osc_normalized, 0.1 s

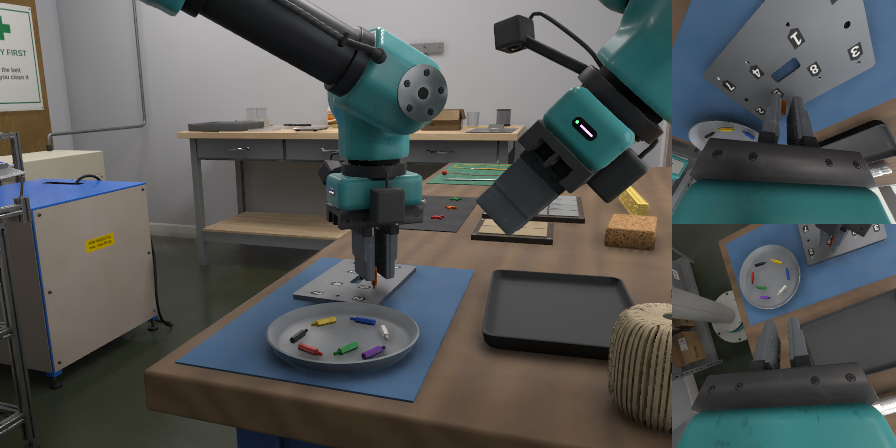R 695 -172 131, -13 68 -73, 99 14 -5, 14. L 769 9 33, 0 0 -100, 83 -56 0, 12. Camera 249 -349 224, 77 60 -22, 62 -79 -2

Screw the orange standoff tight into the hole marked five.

[0.000, 0.000, 0.000, 0.000, 0.000, 0.000, 0.71, -0.001, 0.003, 0.000, 0.000, 0.006, 0.288, 0.74]
